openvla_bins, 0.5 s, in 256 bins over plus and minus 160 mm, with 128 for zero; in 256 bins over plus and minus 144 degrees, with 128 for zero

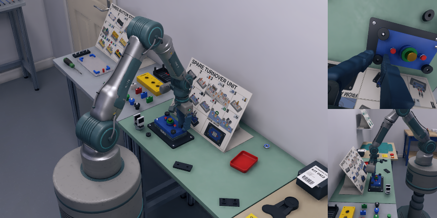R 86 76 2112, 3 81 58, -52 -49 70, 23. Base. Camera 2218, -2 -81 -58

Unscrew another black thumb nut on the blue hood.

125 133 121 127 82 95 0 128 128 128
